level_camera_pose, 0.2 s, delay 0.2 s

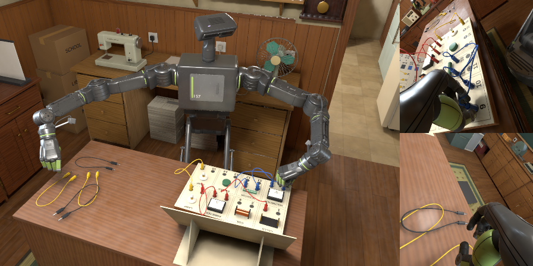R -569 910 1012, 0 100 0, 35 0 -94, 12, tips 17 28 106, 17 67 107, 6 43 74, -10 41 66, -21 39 60. L 376 988 1012, 0 100 0, 100 0 -9, 7, tips 15 -31 124, 15 -62 125, 7 -44 70, -10 -41 62, -21 -39 57. Base. Camera 1827, 1 58 82, 100 -1 0
R358728503500600500535500406012t500500500i500500500m500500500r500500500l500500500 L594747503500600500600500491007t500500500i500500500m500500500r500500500l500500500 B500500500

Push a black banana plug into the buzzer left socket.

Rt500499500 L594739503500600500600500491012t501504501i500496501m500500503r500500503l500500503
